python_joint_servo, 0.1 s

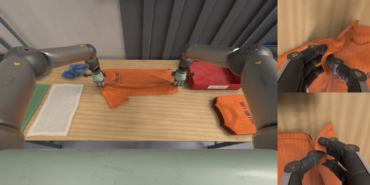R joints 84 23 -123 53 -57 16 -54, 648 -284 884, 1 0 -100, -100 0 -1, 1, tips 0 -8 145, 23 -1 144, 0 11 147, -23 -1 144. L joints 83 24 -120 55 -59 13 -54, 640 278 883, 0 0 -100, 100 0 0, 2, tips 0 13 145, 23 -3 146, 0 -6 148, -23 0 147. Torso joints 868. Base. Head 0 57. Camera 127 0 1580, 54 0 -84, 0 -100 0
right.servo_j([1.470, 0.406, -2.154, 0.928, -0.990, 0.274, -0.941])
right.gripper.move(0.001)
right.move_thumb(0.000, -0.008, 0.145)
right.move_index(0.023, -0.001, 0.144)
right.move_middle(0.000, 0.011, 0.147)
right.move_ring(-0.023, -0.001, 0.144)
left.servo_j([1.451, 0.426, -2.089, 0.958, -1.030, 0.219, -0.945])
left.gripper.move(0.002)
left.move_thumb(0.000, 0.013, 0.145)
left.move_index(0.023, -0.003, 0.146)
left.move_middle(0.000, -0.006, 0.148)
left.move_ring(-0.023, 0.000, 0.147)
torso.move(0.868)
base.move(0.000, 0.000, 0.000)
head.move(0.000, 1.000)

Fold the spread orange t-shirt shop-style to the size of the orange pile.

right.servo_j([1.534, 0.446, -2.135, 1.010, -1.042, 0.266, -0.929])
right.gripper.move(0.000)
right.move_thumb(0.000, 0.007, 0.137)
right.move_index(0.023, -0.002, 0.144)
right.move_middle(0.000, -0.001, 0.144)
right.move_ring(-0.023, -0.003, 0.143)
left.servo_j([1.511, 0.460, -2.071, 1.027, -1.083, 0.218, -0.933])
left.gripper.move(0.000)
left.move_thumb(0.000, -0.003, 0.137)
left.move_index(0.023, 0.003, 0.144)
left.move_middle(0.000, 0.004, 0.143)
left.move_ring(-0.023, 0.007, 0.143)
